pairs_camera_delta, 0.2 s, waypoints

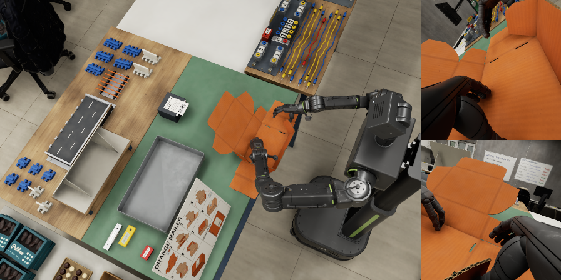R 362 -104 2003, -37 64 67, -86 -50 0, 67, tips 12 -1 104, 17 78 105, 3 79 105, -10 79 102, -23 80 90. L 248 52 1986, 7 38 92, 2 92 -38, 81, tips 12 11 103, 18 -89 104, 4 -89 105, -11 -90 102, -23 -88 86. Base. Camera 1853, -8 -42 -91

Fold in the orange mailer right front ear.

R: position x=-30 y=+19 z=-6 rotation rx=-1.4 ry=+2.1 rz=-0.9 grip=-1 thumb thumb_x=+1 thumb_y=+1 thumb_z=+0 middle middle_x=+0 middle_y=+0 middle_z=+0 ring ring_x=+0 ring_y=+0 ring_z=+0 little little_x=+0 little_y=+0 little_z=+0 | L: position x=+1 y=+5 z=+9 rotation rx=-1.1 ry=+0.4 rz=-0.6 grip=-8 thumb thumb_x=+7 thumb_y=-6 thumb_z=+2 index index_x=+0 index_y=+0 index_z=+0 middle middle_x=-3 middle_y=-3 middle_z=+1 ring ring_x=+0 ring_y=+0 ring_z=+0 little little_x=+0 little_y=+0 little_z=-1 | base forward=+0 left=+0 turn_left=+0.0
